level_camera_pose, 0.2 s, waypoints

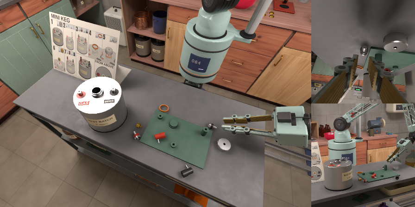R 328 596 308, -75 57 32, -39 0 -92, 27. Camera 671, 1 82 57, 100 -1 0
R582649327425557532461500408027

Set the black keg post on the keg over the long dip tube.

R581652327424557532461500408027
